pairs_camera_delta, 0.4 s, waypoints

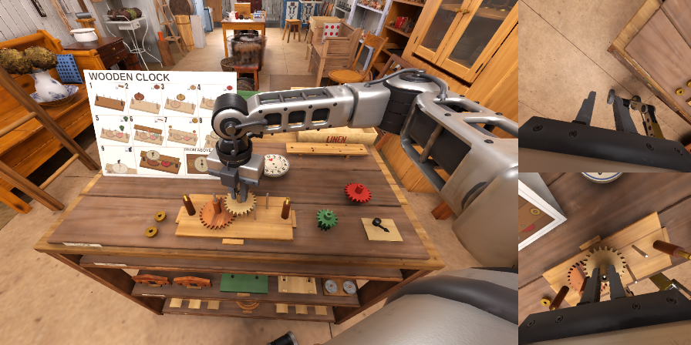R -48 54 479, 0 71 70, 95 22 -22, 15. L -505 118 276, 0 71 71, 91 -30 30, 32. Base. Head -23 45. Camera 466, 0 -71 -71

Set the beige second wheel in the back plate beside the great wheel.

R: position x=+0 y=+1 z=+1 rotation rx=+0.0 ry=-9.0 rz=-8.9 grip=-15 | L: position x=+0 y=+0 z=+0 | base forward=+0 left=+0 turn_left=+0.0 | head pan=+0.1 tilt=+0.0
